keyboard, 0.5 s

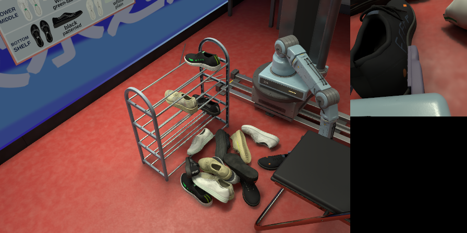R 539 1550 1293, -99 15 -6, -6 0 100, 69. Base. Camera 1593, -7 67 74, 99 10 0

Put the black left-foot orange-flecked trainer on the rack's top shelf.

> a1 s6 x14
